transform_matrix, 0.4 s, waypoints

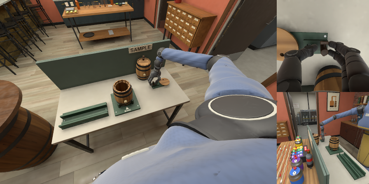R 723 -584 50, 1 7 -100, 22 97 7, 31, tips 0 -28 176, 15 26 178, -15 26 178. Base. Camera 122 -48 889, 54 -30 -79, -50 -87 0
matrix: -0.976 0.219 0.008 0.723 0.219 0.973 0.072 -0.584 0.008 0.072 -0.997 0.050; gripper: 0.031; thumb: 0.000 -0.028 0.176; index: 0.015 0.026 0.178; middle: -0.015 0.026 0.178
base: 0.000 0.000 0.000

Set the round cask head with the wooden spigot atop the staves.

matrix: -0.976 0.219 0.011 0.722 0.219 0.973 0.071 -0.583 0.004 0.072 -0.997 0.044; gripper: 0.026; thumb: 0.000 -0.024 0.176; index: 0.015 0.021 0.178; middle: -0.015 0.021 0.178
base: 0.000 0.000 0.001
